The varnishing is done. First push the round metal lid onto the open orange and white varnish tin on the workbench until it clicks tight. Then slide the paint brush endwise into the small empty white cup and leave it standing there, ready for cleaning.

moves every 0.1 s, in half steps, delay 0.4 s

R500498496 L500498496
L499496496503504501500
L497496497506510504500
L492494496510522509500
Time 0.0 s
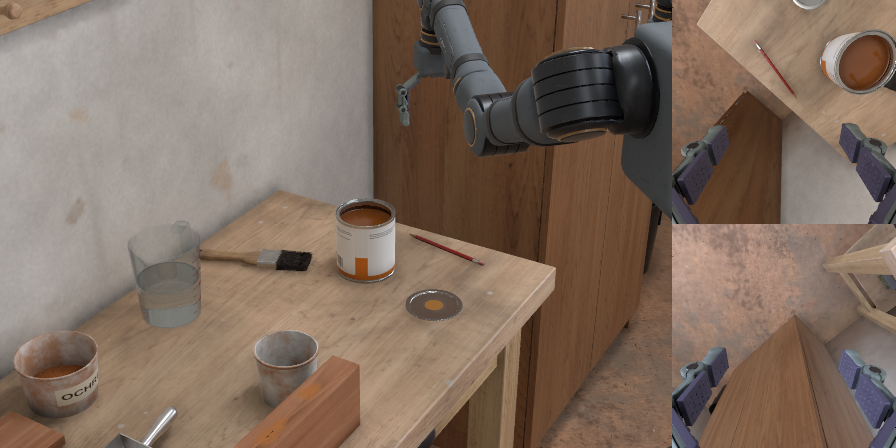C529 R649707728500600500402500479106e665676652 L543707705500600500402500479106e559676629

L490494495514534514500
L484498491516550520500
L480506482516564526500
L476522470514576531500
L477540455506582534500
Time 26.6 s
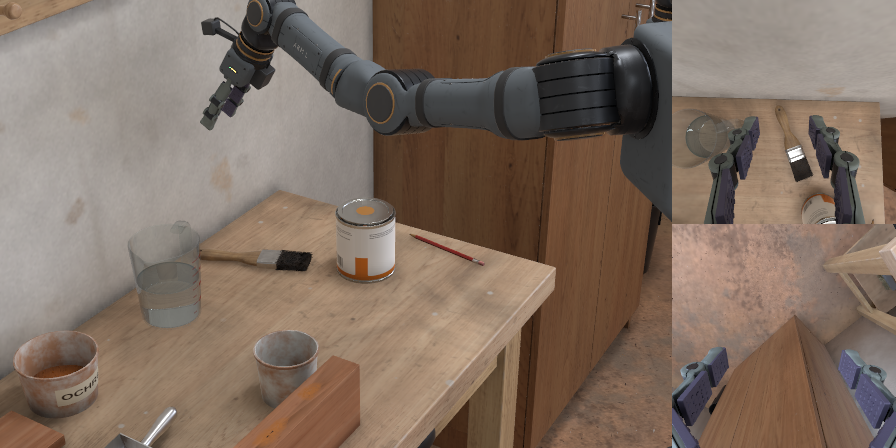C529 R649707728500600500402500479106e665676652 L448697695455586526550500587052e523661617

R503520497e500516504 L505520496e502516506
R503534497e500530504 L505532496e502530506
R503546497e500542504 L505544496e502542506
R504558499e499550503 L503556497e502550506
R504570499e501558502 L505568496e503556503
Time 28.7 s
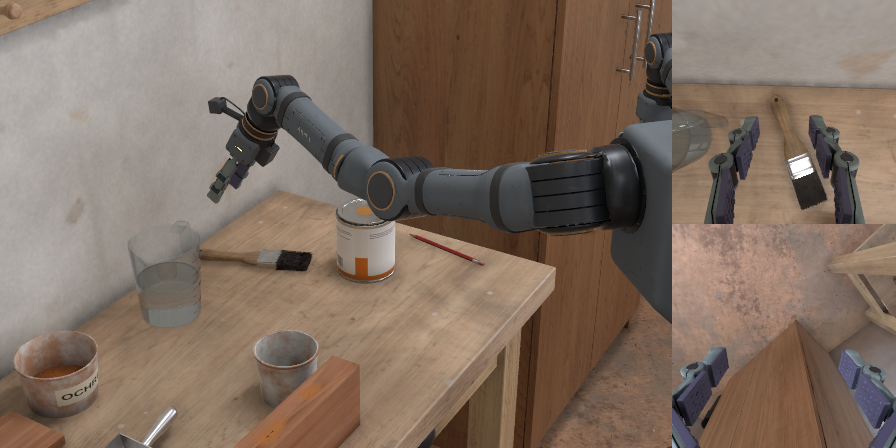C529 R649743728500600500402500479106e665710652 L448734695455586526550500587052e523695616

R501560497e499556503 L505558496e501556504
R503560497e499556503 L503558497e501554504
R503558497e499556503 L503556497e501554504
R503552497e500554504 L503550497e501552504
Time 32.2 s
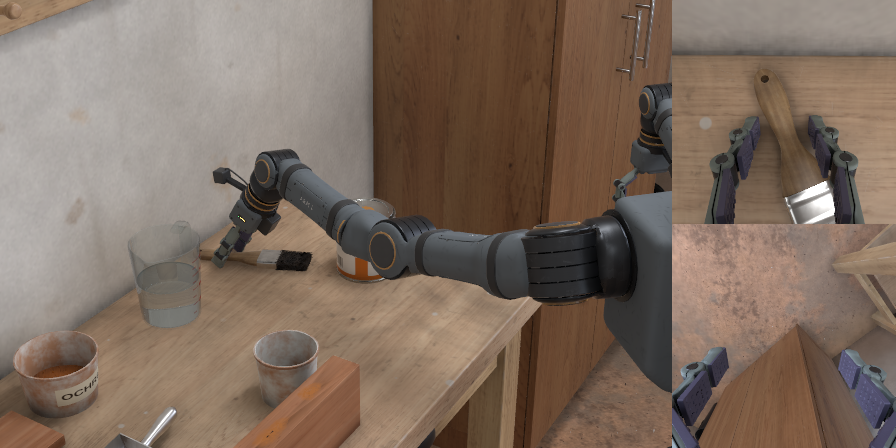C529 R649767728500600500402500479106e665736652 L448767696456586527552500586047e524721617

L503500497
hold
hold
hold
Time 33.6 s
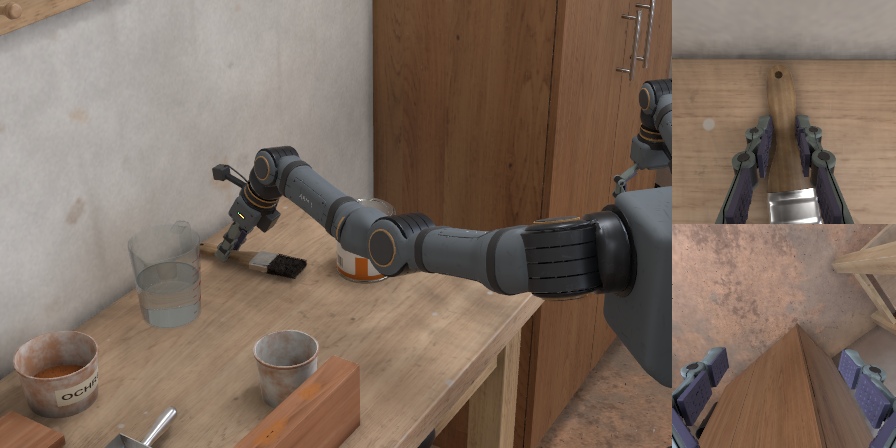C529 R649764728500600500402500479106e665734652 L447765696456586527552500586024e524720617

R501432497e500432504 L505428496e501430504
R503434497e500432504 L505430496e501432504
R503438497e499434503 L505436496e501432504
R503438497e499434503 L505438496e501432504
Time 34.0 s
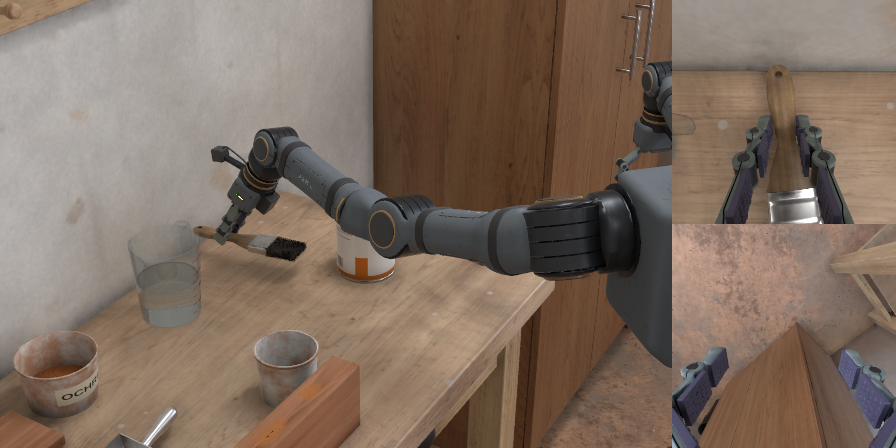C529 R649755728500600500402500479106e665726652 L447755696456586527552500586024e524712617

R504438499e499434503 L505436496e501432504
R502440499e499434503 L505438496e501432504
R502438499e500434504 L504434494e501432504
R503440497e499434503 L504436494e501432504
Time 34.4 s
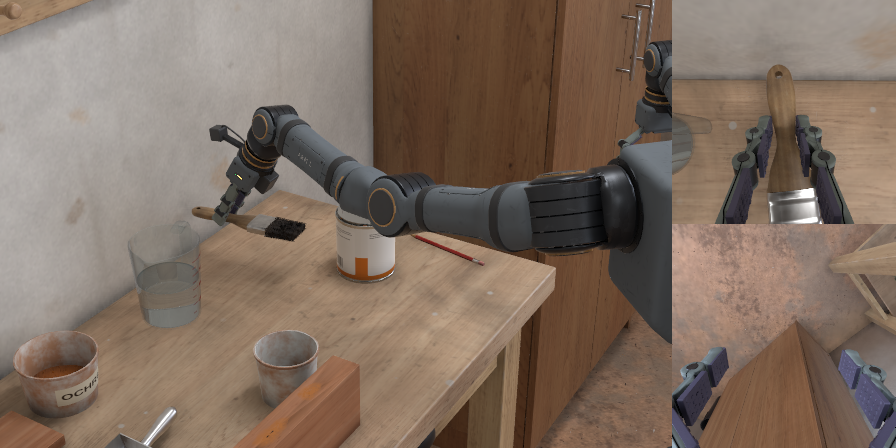C529 R649745728500600500402500479106e665716652 L447745696456586527552500586024e524702617

R503436497e499434503 L504434494e501430504
R503436497e499432503 L505434496e502430506
R503438497e499434503 L505436496e502430506
R503438497e499434503 L505434496e502430506
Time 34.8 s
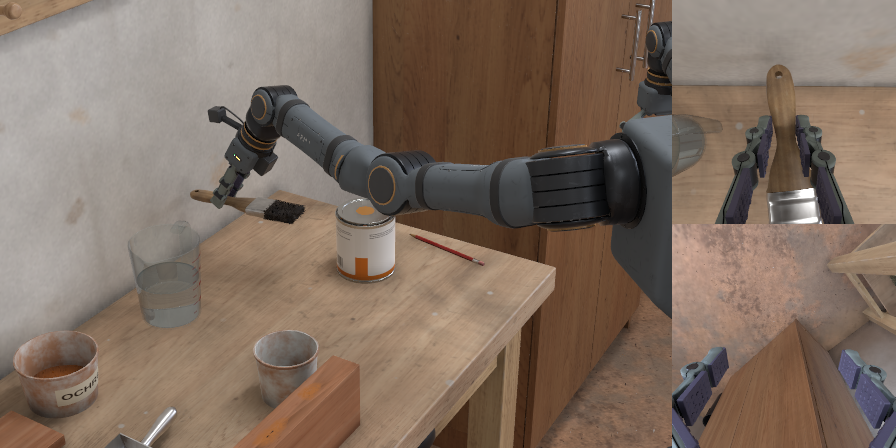C529 R649736728500600500402500479106e665707652 L447736696456586527552500586024e524693617

R503438497e499434503 L505434496e502430506
R503440497e499434503 L505436496e501432504
R503436497e500432504 L504436494e501432504
R503438497e499432503 L506438493e501432504
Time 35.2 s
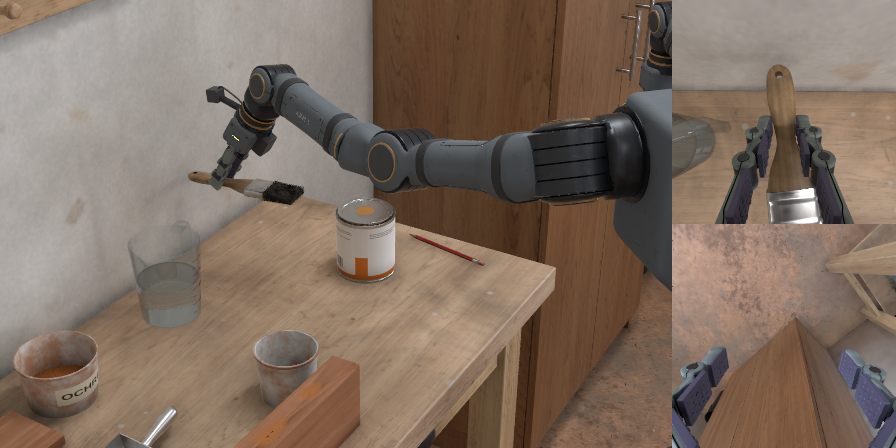C529 R649727728500600500402500479106e665698652 L447727696456586527552500586024e524684617

R503434497e500430504 L504434494e501430504
R503436497e499432503 L507434495e502428506
R503436497e499432503 L505434496e502428506
R503438497e499432503 L505434496e502428506
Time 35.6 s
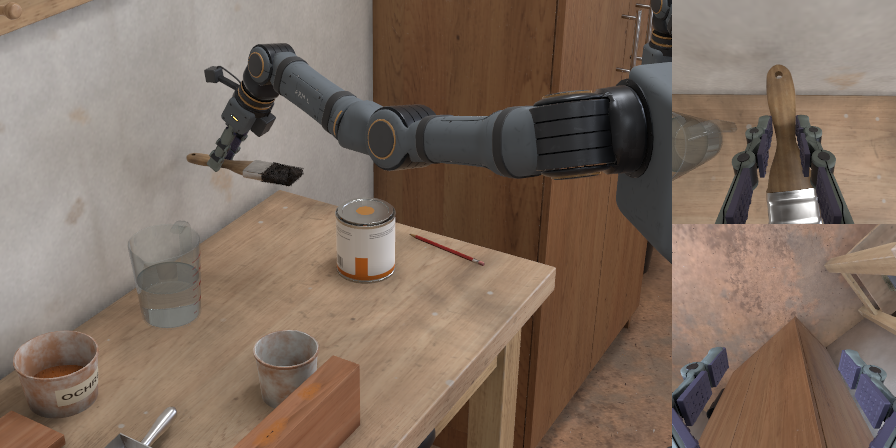C529 R649718728500600500402500479106e665689652 L447718696456585527552500586024e524675617

R503440497e499432503 L505436496e502430506
R503444497e499434503 L505440496e502430506
R503454497e499440503 L506450493e502436506
R503464497e499452503 L506462493e502448506
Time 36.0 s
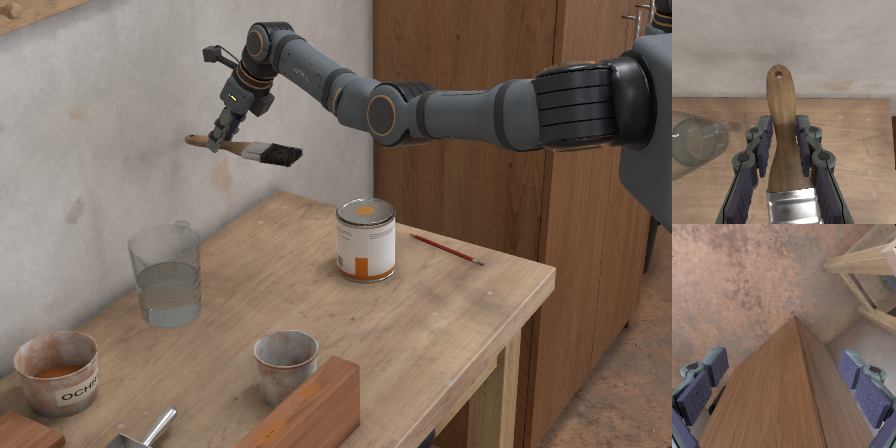C529 R649708728500600500402500479106e665679652 L447708696456586527552500586024e524666617

R503476497 L506474493
hold
hold
hold
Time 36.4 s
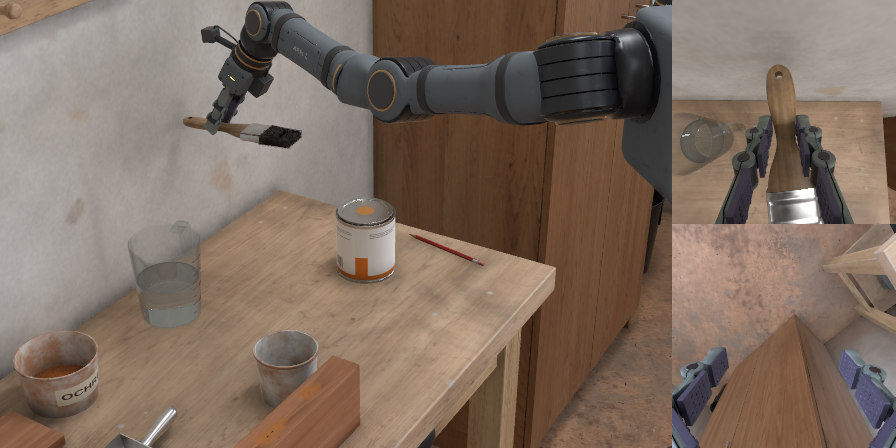C529 R649700728500600500402500479106e665670652 L447700697456586527552500586024e524656617

L504494494
L505498485503498501500
R503498497 L507504474504496505500
L509512454506490511500
L511520432508484516500
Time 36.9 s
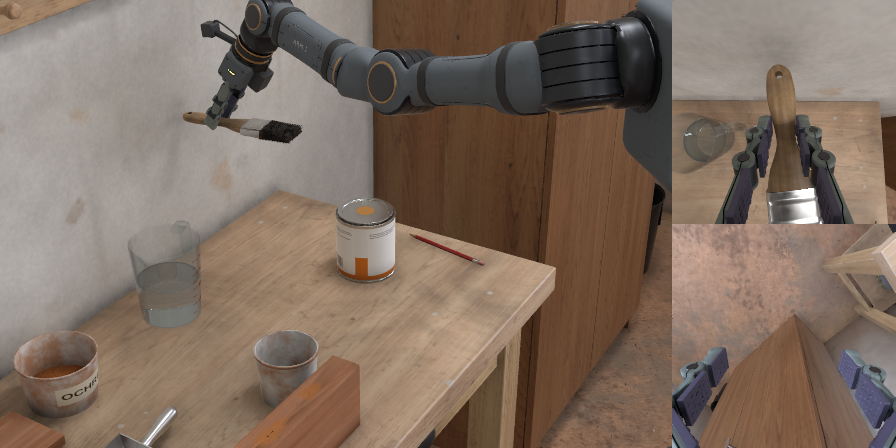C529 R649698728500600500402500479106e665667652 L447699696456586527552500586024e524653617

L513526403511476524500
L516532381512470532500
L519532361514466537500
L523530349513462542500
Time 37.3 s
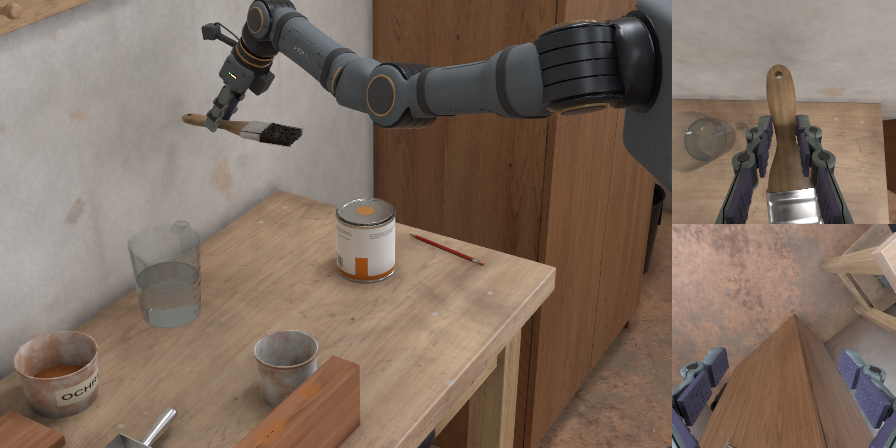C529 R649698728500600500402500479106e665667652 L448699694453584527550500587024e523659613

L524526342513460546500
L524522340511460547500
L521518339510460550500
L520514337507458548500
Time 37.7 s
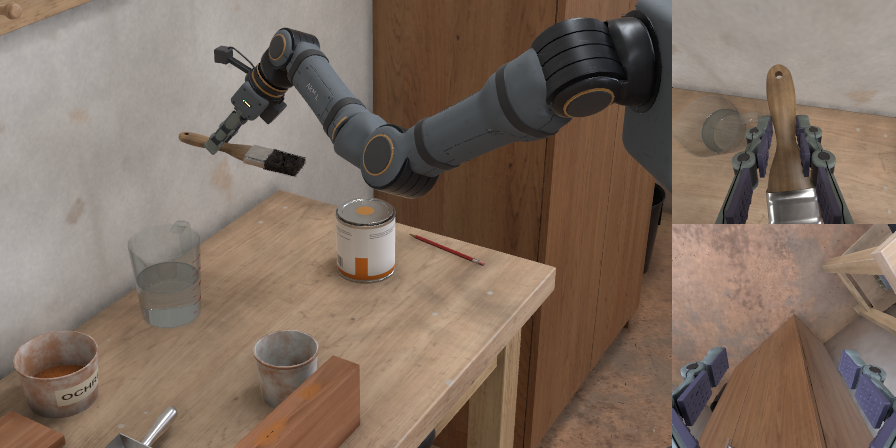C529 R649698728500600500402500479106e665667652 L449704679438575524538501593024e521677593

L520510335504458550500
L521506332502458551500
L521504332498458552500
L521500332498456552500
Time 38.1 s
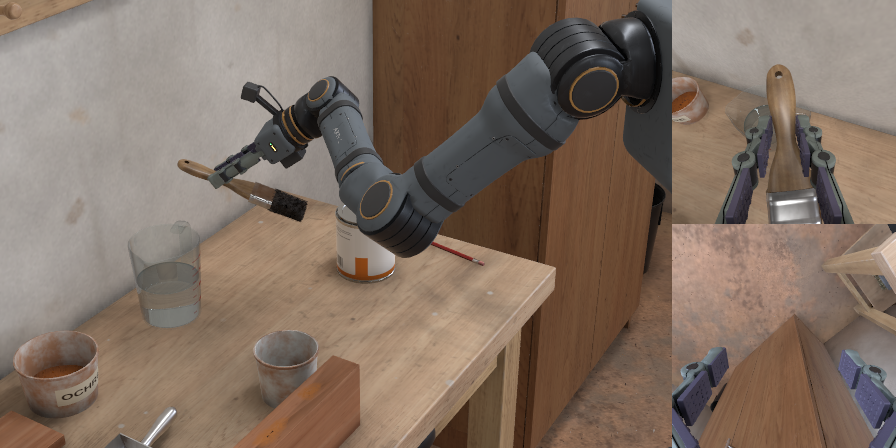C529 R649698728500600500402500479106e665667652 L452708655418556514518501598024e519682568

L520498337495458551500
L521494343492458548500
L520494352491460544500
L519492363490464542500
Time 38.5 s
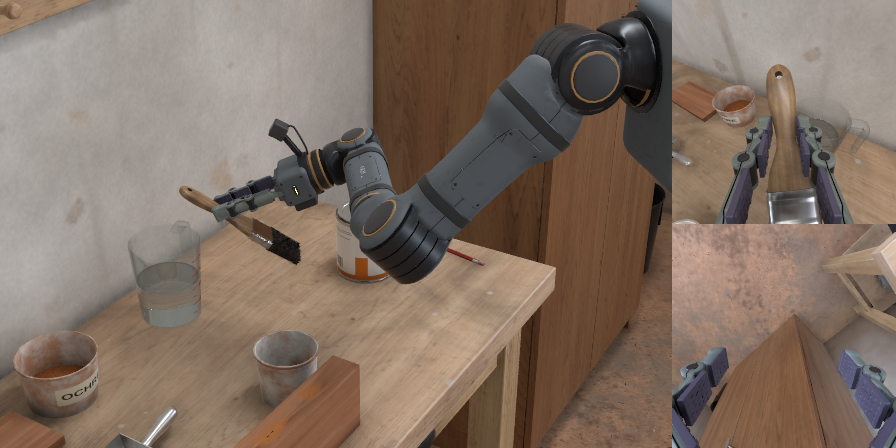C529 R649698728500600500402500479106e665667652 L455711631406534497497501600024e521682552

L518492382490468536500
L515492403490474529500
L511494427493480522500
L509494450495486515500
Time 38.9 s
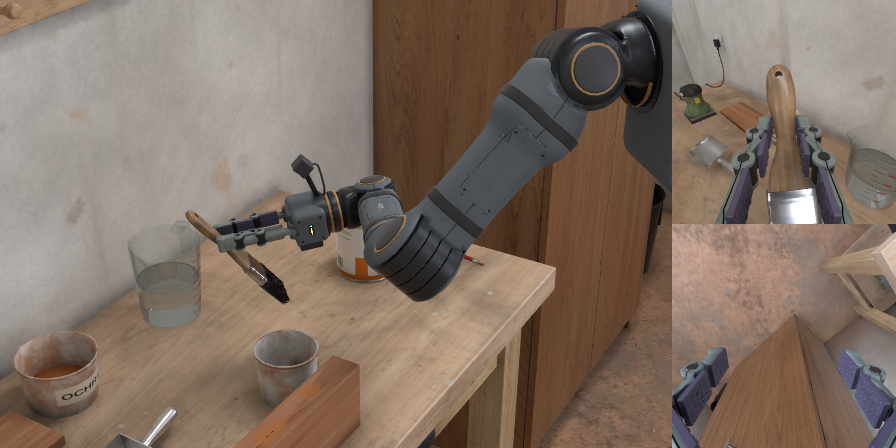C529 R649698728500600500402500479106e665667652 L458711607403510476476501597024e524682543

L508496469497492510500
hold
hold
hold
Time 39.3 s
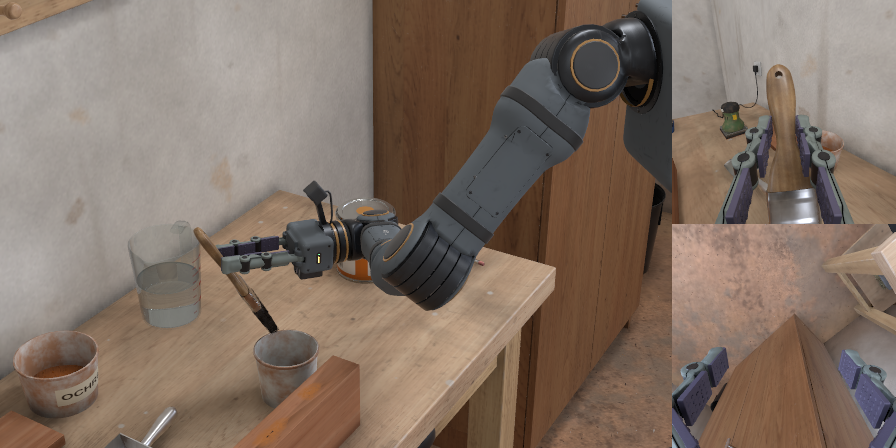C529 R649698728500600500402500479106e665667652 L460710592407493463463500593024e526682539

L501496497
hold
E500498
E500482
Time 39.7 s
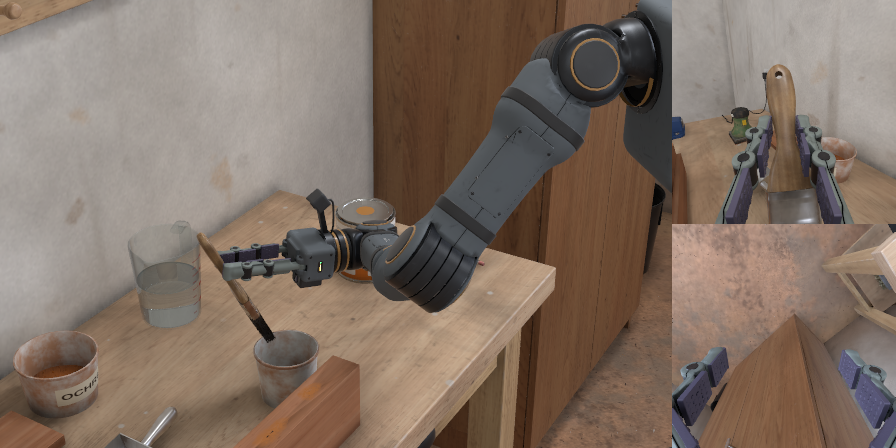C529 R649698728500600500402500479106e665667652 L461710588409488460460500591024e527682538

E501453
E501418
E502390
E502378
E502386
E501412
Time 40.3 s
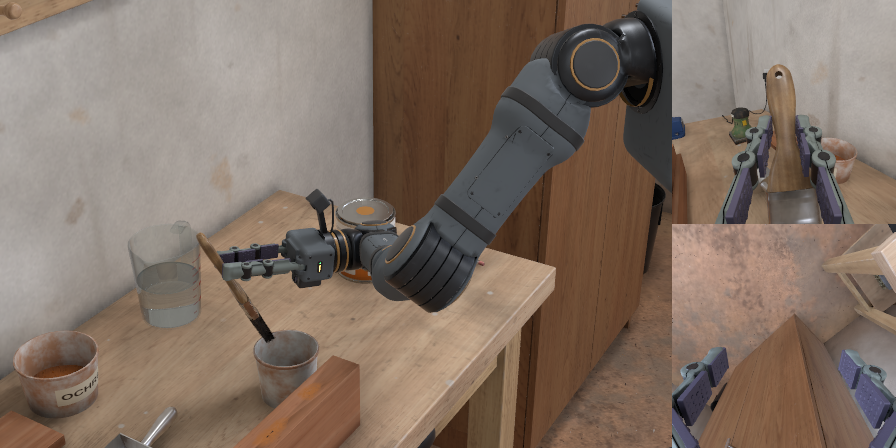C529 R649698728500600500402500479106e665667652 L461710588409488460460500591024e527682538

hold
hold
hold
hold
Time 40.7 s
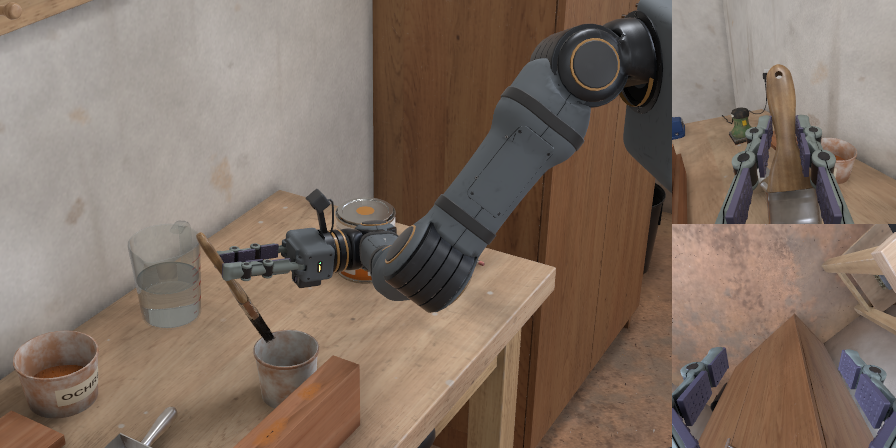C529 R649698728500600500402500479106e665667652 L461710588409488460460500591024e527682538

hold
hold
hold
L505502496498500501500
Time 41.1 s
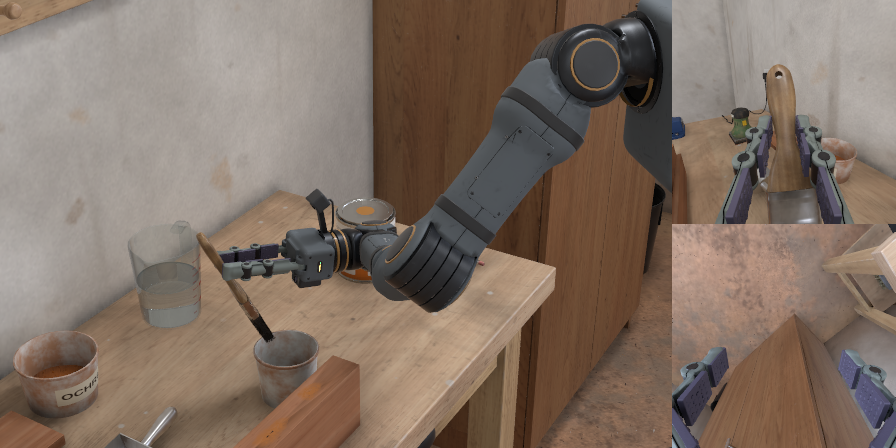C529 R649698728500600500402500479106e665667652 L461710588409488460460500591024e527682538

L509508495496502499500
L513518495491502499500
L520528497489504498500
L525542499489504498500
L531552504490504497500
L532560506
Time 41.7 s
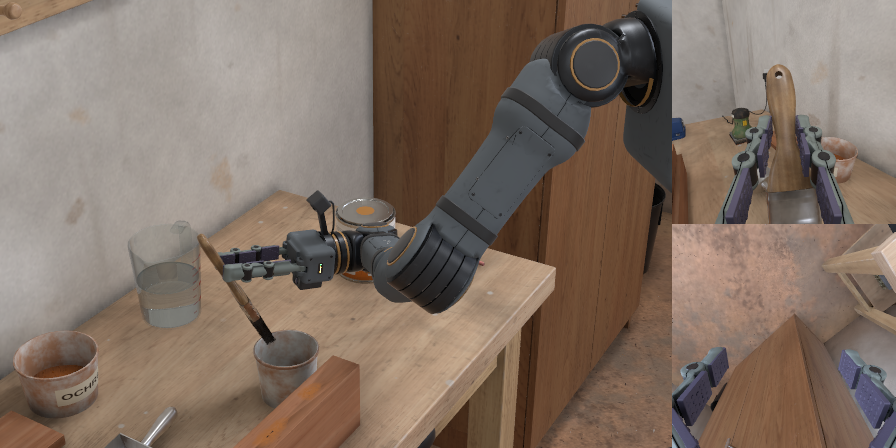C529 R649698728500600500402500479106e665667652 L461711588409488460460501592024e528683538

L532564507497502497500
L529564509501502496500
L524564508502502493500
L517560505505502490500
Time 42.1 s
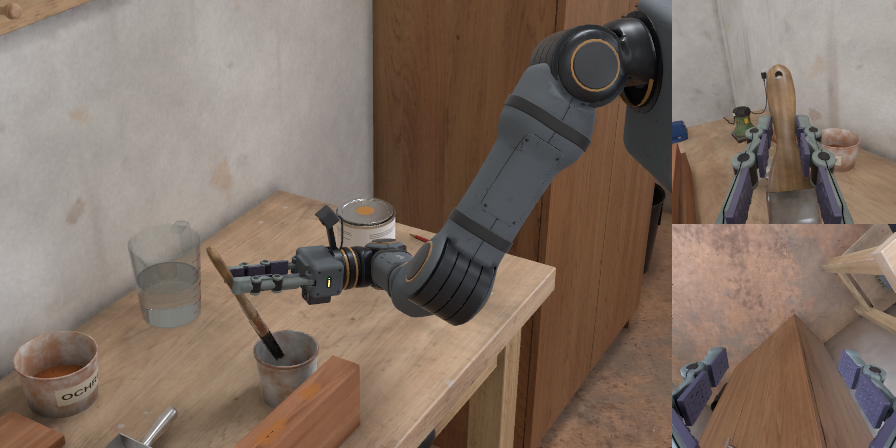C529 R649698728500600500402500479106e665667652 L464717588408487463461507592024e533687538

L509556501506500487500
L502548499507500485500
L499542496507500485500
L496532495506500487500
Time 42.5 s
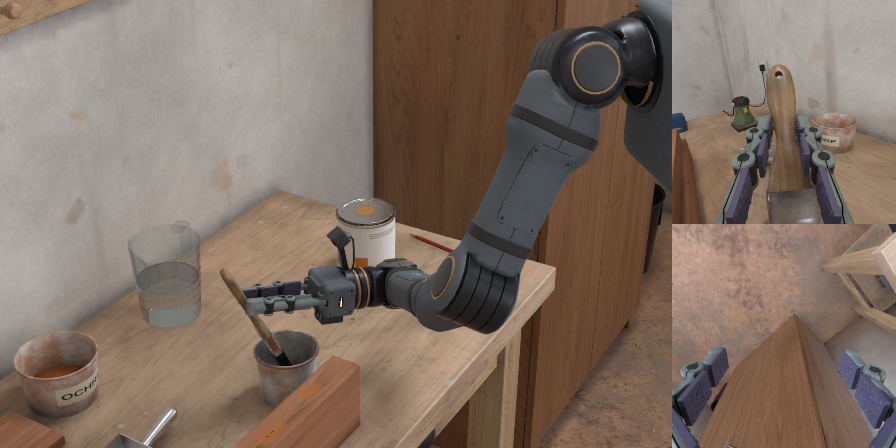C529 R649698728500600500402500479106e665667652 L468727590408488463462508592024e542694542

L495524493505500490500
L496516495504500492500
L497510497504500492500
hold
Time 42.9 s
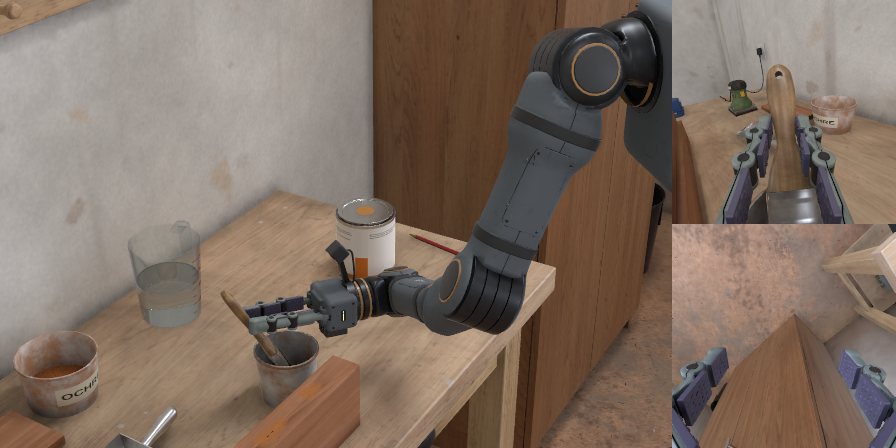C529 R649698728500600500402500479106e665667652 L468735590407496463463508593024e544696544

hold
hold
hold
L503498497500500500536
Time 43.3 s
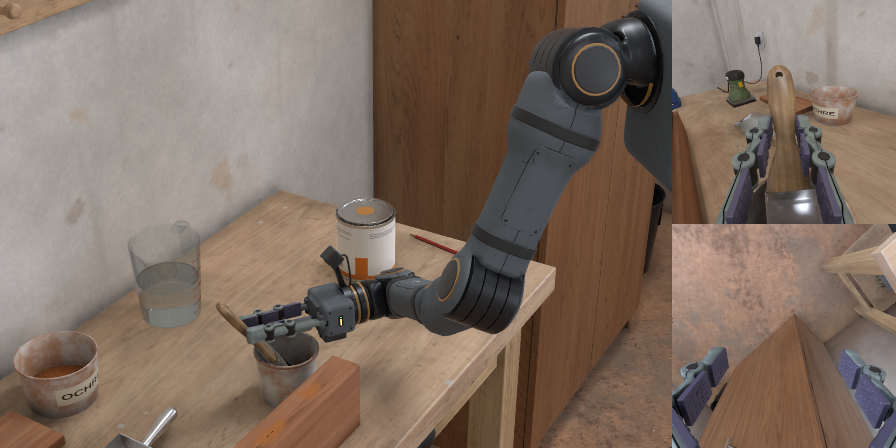C529 R649698728500600500402500479106e665667652 L467738589407502463463508593024e544695544

hold
hold
hold
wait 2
L502498499
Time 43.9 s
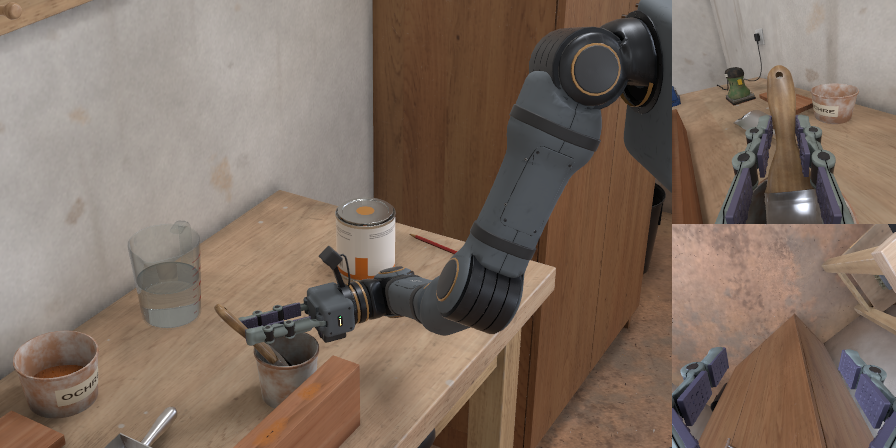C529 R649698728500600500402500479106e665667652 L467738589407503463463507593024e543695544

hold
hold
L506494500
L513492502
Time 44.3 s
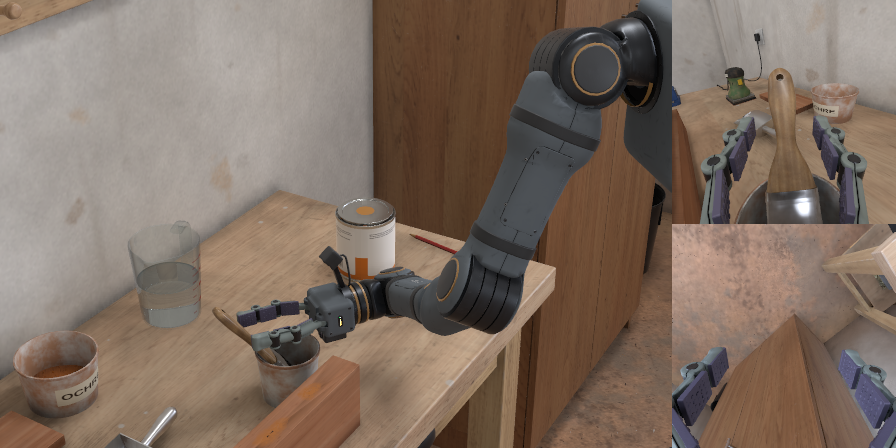C529 R649698728500600500402500479106e665667652 L467738589407503463463508593060e543695544

L524488506
L536484512
L549476518
L560470525
L570462530
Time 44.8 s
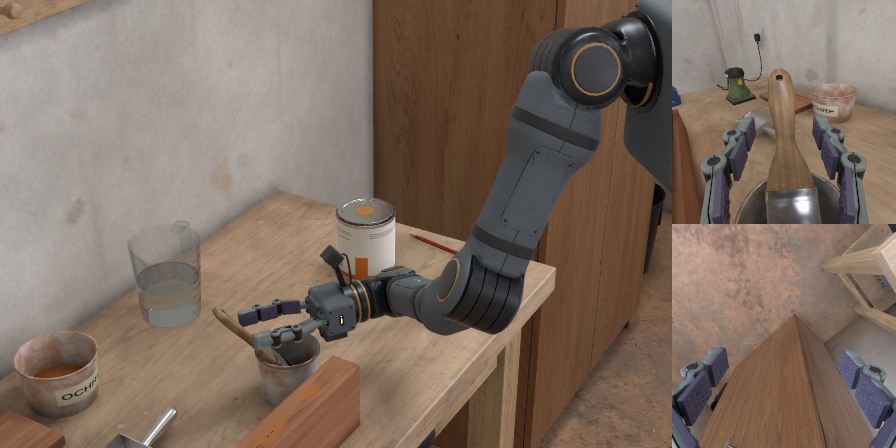C529 R649698728500600500402500479106e665667652 L468738589407503463463508593060e543695544

L574456535
L576450541
L574444546
L566444546
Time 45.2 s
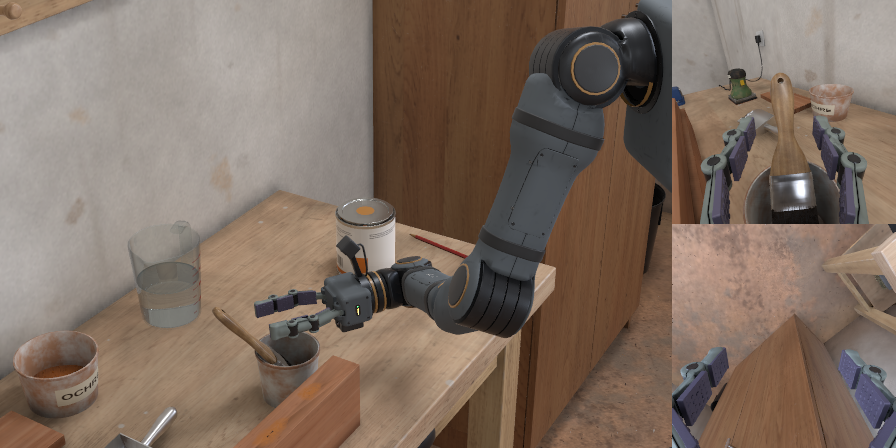C529 R649698728500600500402500479106e665667652 L475735592407503463463508593060e547696543

L556448544
L542460534499500503500
L530470523
L517482513
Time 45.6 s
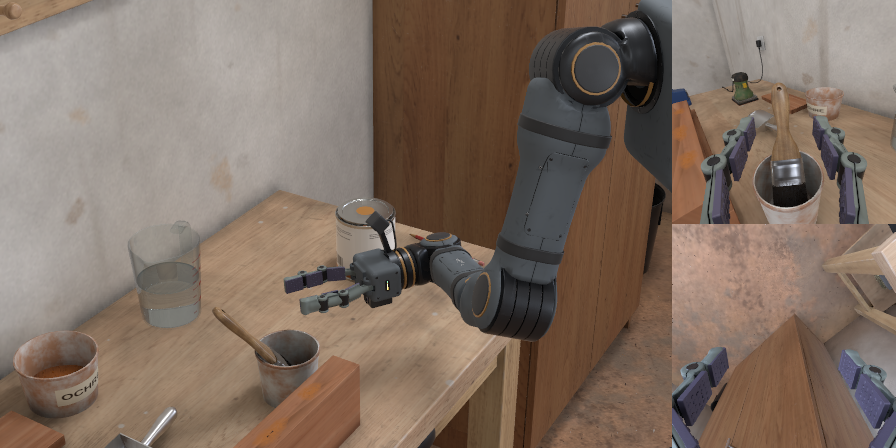C529 R649698728500600500402500479106e665667652 L486728599407503463463508593060e554699544

hold
hold
hold
hold
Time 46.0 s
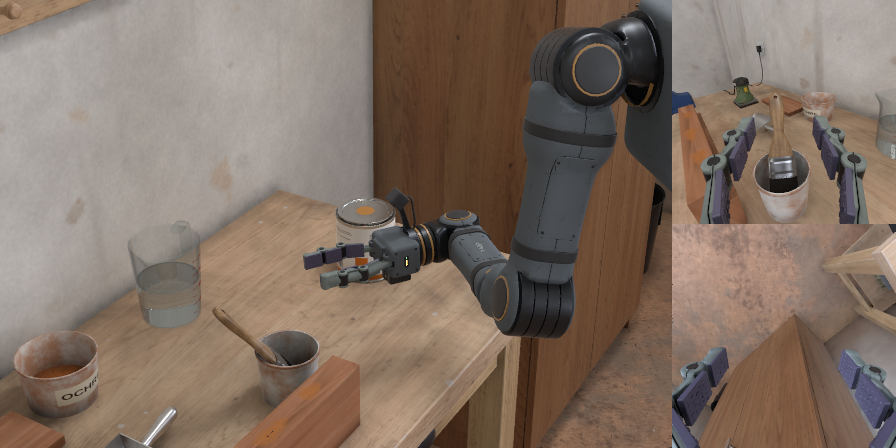C529 R649698728500600500402500479106e665667652 L493722604407502463463508593060e561702547

hold
hold
L499500498
hold
L498500501
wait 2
L501498497
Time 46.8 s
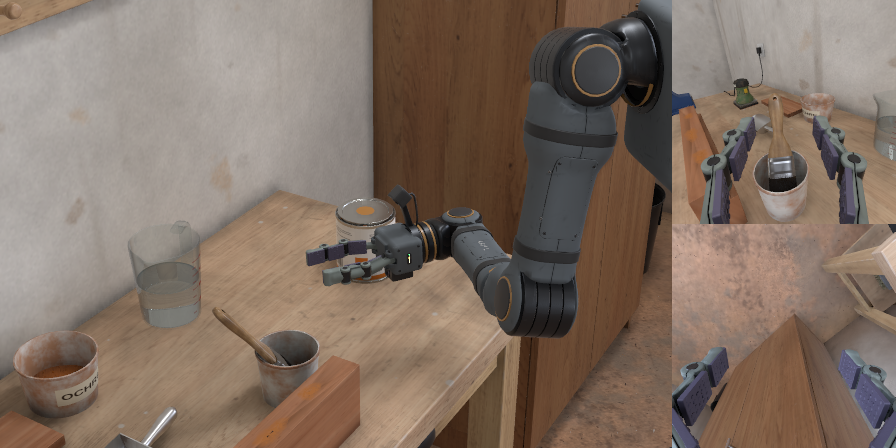C529 R649698728500600500402500479106e665667652 L493722605407502463463508593060e562702548

hold
hold
hold
hold
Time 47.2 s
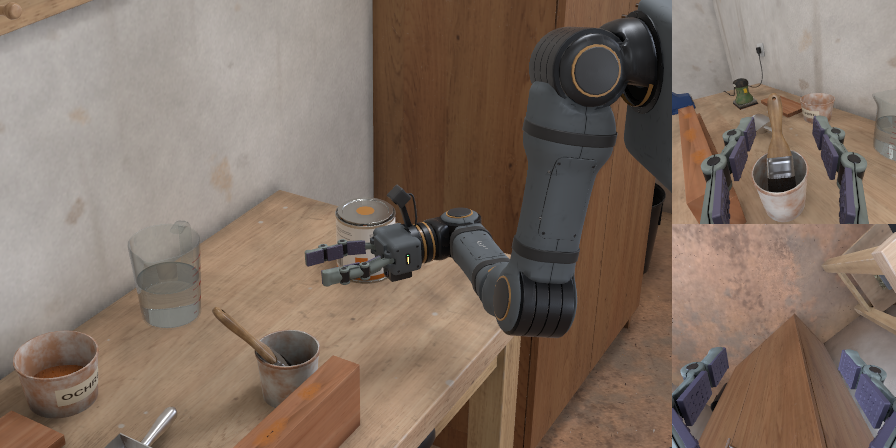C529 R649698728500600500402500479106e665667652 L493722605407502463463508593060e562702548

hold
hold
hold
hold
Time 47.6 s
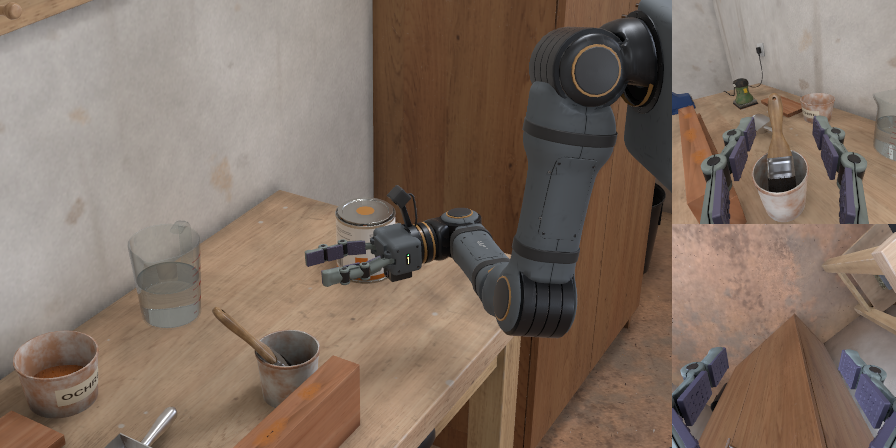C529 R649698728500600500402500479106e665667652 L493722605407502463463508593060e562702548

hold
hold
hold
hold
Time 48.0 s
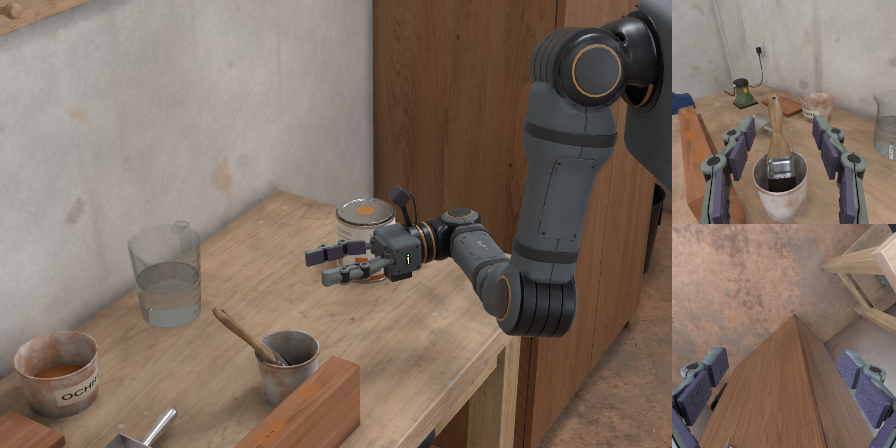C529 R649698728500600500402500479106e665667652 L493722605407502463463508593060e562702548

done
